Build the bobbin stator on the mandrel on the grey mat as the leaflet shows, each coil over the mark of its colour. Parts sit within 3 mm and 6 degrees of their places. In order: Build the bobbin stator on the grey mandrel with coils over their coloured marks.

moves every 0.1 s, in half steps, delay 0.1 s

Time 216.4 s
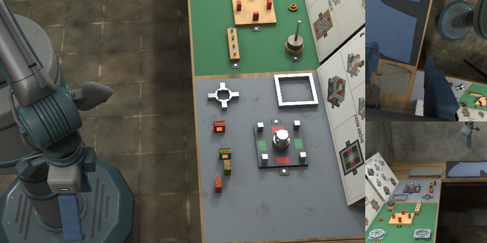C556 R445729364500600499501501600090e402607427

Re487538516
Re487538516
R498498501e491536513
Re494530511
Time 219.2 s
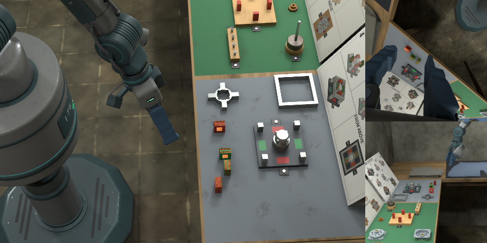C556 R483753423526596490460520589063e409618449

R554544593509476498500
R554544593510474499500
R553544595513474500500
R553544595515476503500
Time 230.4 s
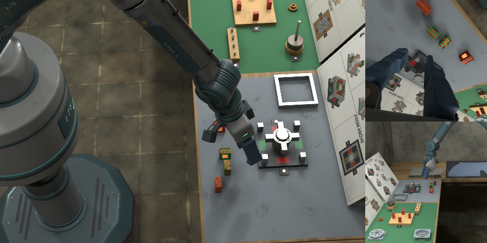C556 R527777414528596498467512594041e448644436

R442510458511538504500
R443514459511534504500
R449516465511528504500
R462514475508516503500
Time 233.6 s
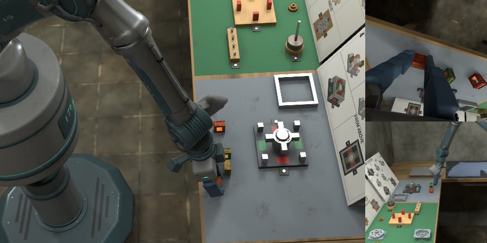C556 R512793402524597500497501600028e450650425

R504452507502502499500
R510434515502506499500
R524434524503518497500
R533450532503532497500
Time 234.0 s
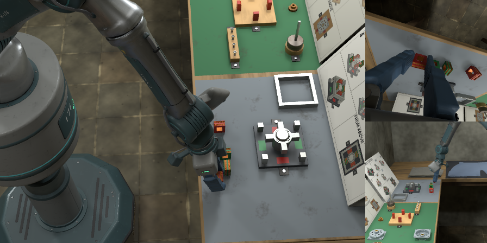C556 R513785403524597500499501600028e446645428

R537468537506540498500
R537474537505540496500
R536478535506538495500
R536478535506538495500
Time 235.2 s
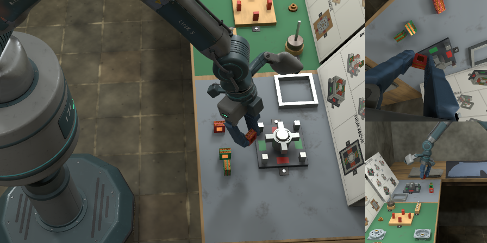C556 R535772424523597489571491570028e452645445

R534496536500540503500
R534496536500540503500
R536498535498540504500
R533502535497540505500
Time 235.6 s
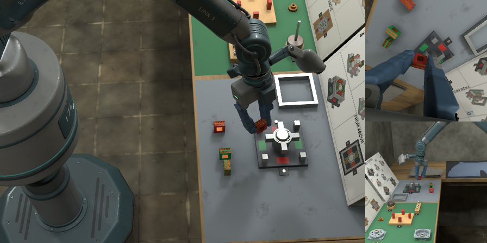C556 R543772431516597483589493544028e459652452

R533504535497540505500
R534506534495538504500
R539512535494538505500
R539524535494536505500
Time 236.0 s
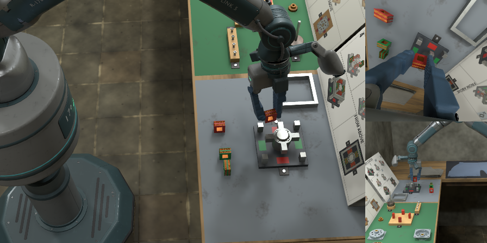C556 R551773438507597478598498518028e466662457

R529544528495524504500
R517558514497512500500
R504550505
R500528500
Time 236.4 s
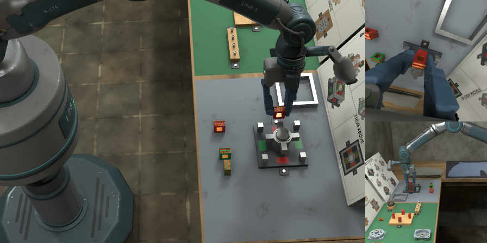C556 R557783443500597474600501503028e473675460

R497508500
hold
R497498500
hold
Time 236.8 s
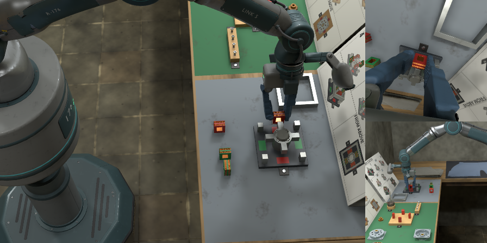C556 R556785443501597475600500503028e473675460

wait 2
R499496493503502500500
R500496487
R500496484
R498498491502500499500
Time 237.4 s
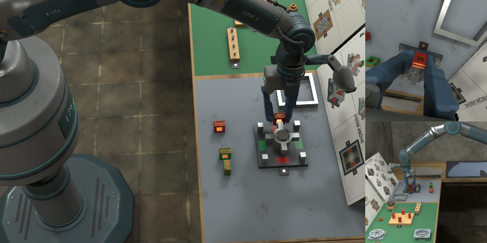C556 R557785441500597476600500502028e473676458

R499496493
R498496491
R498496489
R497498487
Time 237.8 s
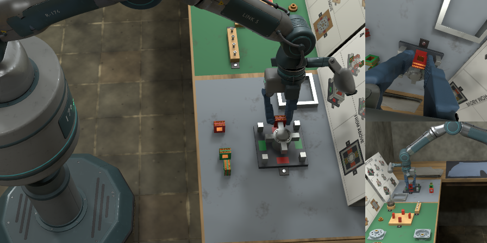C556 R557785439501597476600500502028e473675457

R498498486
R498496486
R500496487500498500500
R499496490
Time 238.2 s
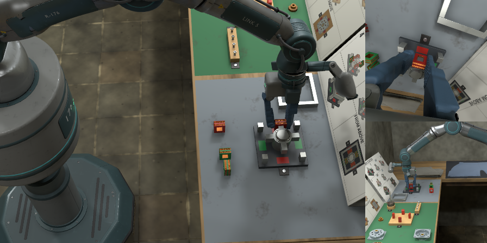C556 R557785436501597476600500502028e473675455

R498498494
hold
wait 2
R498496501500500500510
R498496501500500500509
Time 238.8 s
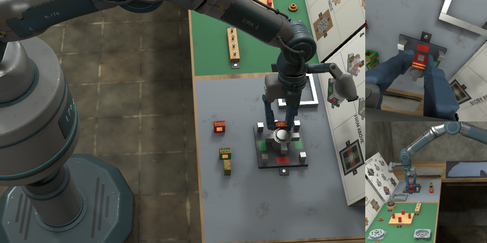C556 R557785435501597476600500503028e473676455

hold
hold
R497498500
hold
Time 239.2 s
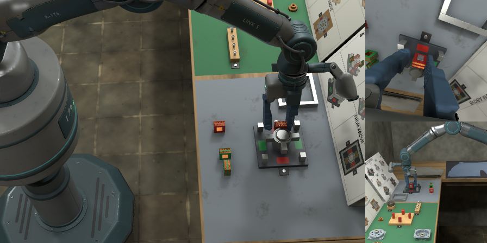C556 R557785435501597476600500503037e473676455

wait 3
R500496500
R503496500
R503492500
R498484501
R494460502
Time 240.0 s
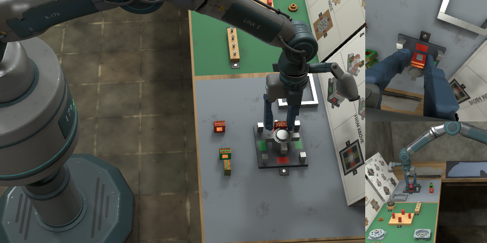C556 R558785435501597476600500503037e473676455

R484442503500500497504
R459448504507498486500
R426472506512498477500
R400490507509498477500
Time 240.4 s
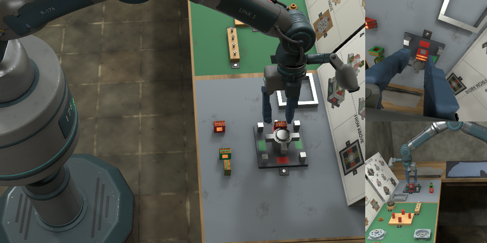C556 R553776436507598479600494504041e465660454

R392500506503500485500
R395512507491502502500
R402518503480504517500
R416520501476504524500
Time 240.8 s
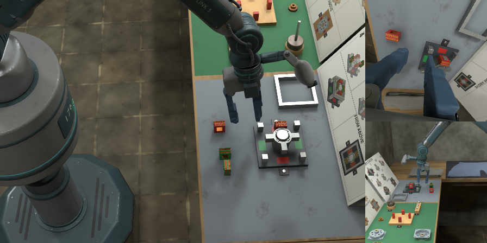C556 R532777437514597478599486504041e455648456

R433518499477504522500
R453514498485502516500
R473510499
hold
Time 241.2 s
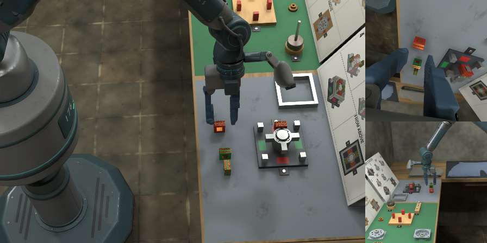C556 R521781437502594466600499503041e456649460

R494500500
hold
hold
R498508501
R498518501
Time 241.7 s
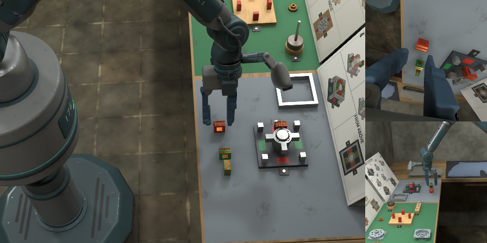C556 R520782437501594466600500503041e457649460

R498532501
R498538501
R498538501
R497530500
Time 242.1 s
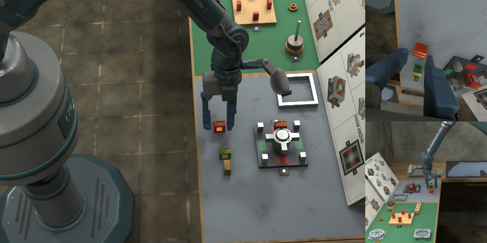C556 R520789438501594465600500503041e460654460

R494518500
R492508499
R493502501
hold
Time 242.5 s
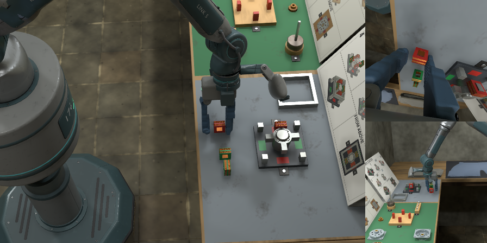C556 R519792438501594466600500503041e461655460

hold
R499496498500500500460
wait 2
R498498501
hold
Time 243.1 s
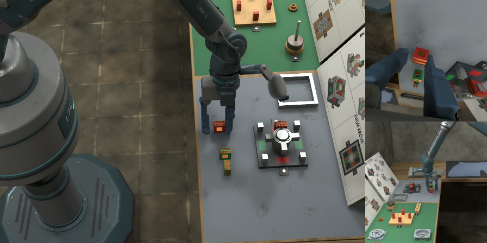C556 R519792438501594466600500503038e461655460

hold
hold
hold
R497490500
R499480498502500499500
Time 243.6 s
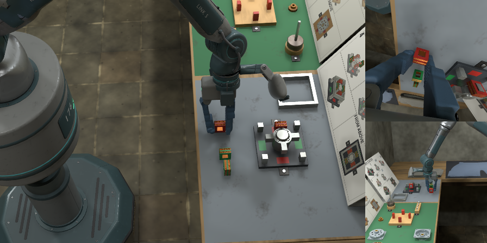C556 R519792438501594466600500503028e461655460

R509462492506500495500
R524448485511498488500
R540442476517496480500
R549444471523496475500
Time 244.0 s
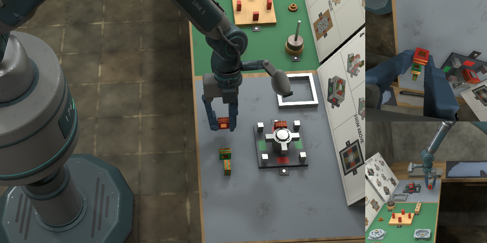C556 R524783435509596472600492504028e456649456

R564448458523496475500
R576452447519496476500
R584462438508498488500
R584472435498500501500
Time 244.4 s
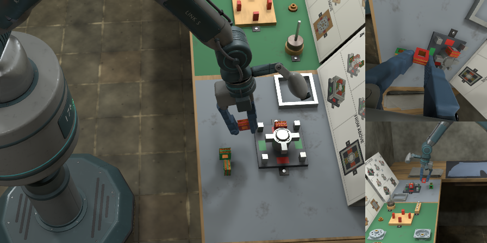C556 R538774425523596484597478504028e454647447

R581486438486502515500
R572496443477504522500
R563512448474504525500
R554526456476504524500
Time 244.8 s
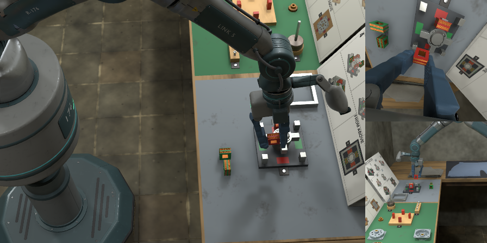C556 R553774413508596473600493504028e466664445

R533548474482504516500
R513556491
R500546500
R497524503
